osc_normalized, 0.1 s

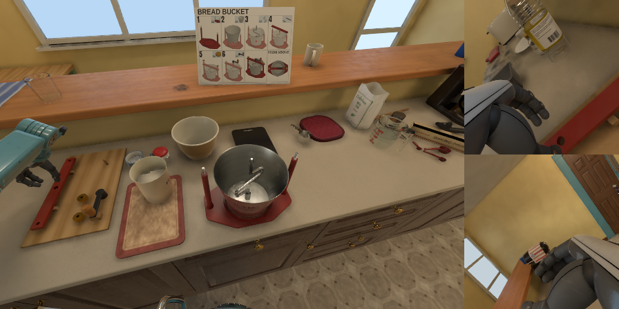R 506 -446 530, 99 0 -14, 0 -100 0, 40, tips 15 19 124, 21 74 125, 4 74 125. L 439 665 74, 0 0 -100, 31 -95 0, 39, tips 15 -21 124, 24 -76 125, 6 -76 125. Base. Head 5 46. Camera 113 7 590, 70 6 -72, 8 -100 0

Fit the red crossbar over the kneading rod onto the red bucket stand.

[0.000, 0.000, 0.000, 0.000, 0.000, 0.000, 0.16, 0.000, 0.000, 0.000, 0.000, 0.000, 0.000, 0.000, 0.000, 0.000, 0.001, 0.000, -0.047, 0.000, 0.000, 0.000, 0.05, 0.000, 0.000, 0.000, 0.000, 0.000, 0.000, 0.000, 0.000, 0.000, 0.000, 0.000, 0.000, 0.000, 0.000]
